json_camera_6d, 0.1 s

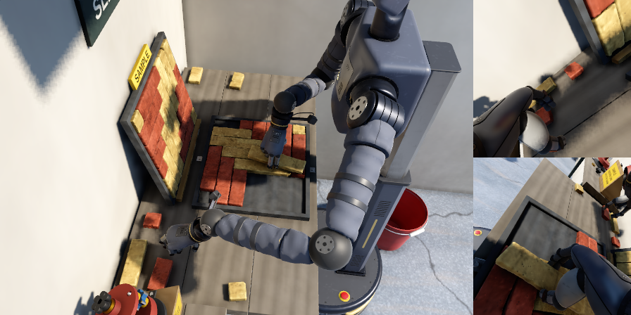R 142 2 1497, 4 46 89, -35 84 -42, 44, tips 15 18 124, 24 76 126, 6 76 126, -10 43 56, -22 42 51. L -162 267 1258, -2 64 77, 98 15 -10, 56, tips 15 -11 125, 23 -82 126, 7 -82 126, -10 -40 66, -22 -39 59. Base. Camera 1176, 2 -66 -75
{"right": {"position": [0.142, 0.002, 1.497], "rotation": [0.937, 0.293, -0.191, -0.348, 0.837, -0.423], "gripper": 0.044, "thumb": [0.015, 0.018, 0.124], "index": [0.024, 0.076, 0.126], "middle": [0.006, 0.076, 0.126], "ring": [-0.010, 0.043, 0.056], "little": [-0.022, 0.042, 0.051]}, "left": {"position": [-0.162, 0.267, 1.258], "rotation": [0.178, -0.753, 0.634, 0.984, 0.147, -0.101], "gripper": 0.056, "thumb": [0.015, -0.011, 0.125], "index": [0.023, -0.082, 0.126], "middle": [0.007, -0.082, 0.126], "ring": [-0.010, -0.040, 0.066], "little": [-0.022, -0.039, 0.059]}, "base": [0.000, 0.000, 0.000]}

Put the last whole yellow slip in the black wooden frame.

{"right": {"position": [0.141, 0.035, 1.464], "rotation": [0.980, 0.165, -0.108, -0.196, 0.879, -0.435], "gripper": 0.029, "thumb": [0.019, 0.058, 0.110], "index": [0.022, 0.054, 0.120], "middle": [0.005, 0.055, 0.118], "ring": [-0.010, 0.043, 0.056], "little": [-0.022, 0.042, 0.051]}, "left": {"position": [-0.203, 0.299, 1.228], "rotation": [0.186, -0.742, 0.644, 0.983, 0.146, -0.116], "gripper": 0.056, "thumb": [0.015, -0.011, 0.125], "index": [0.023, -0.082, 0.126], "middle": [0.007, -0.082, 0.125], "ring": [-0.010, -0.040, 0.066], "little": [-0.022, -0.039, 0.059]}, "base": [0.000, 0.000, 0.000]}
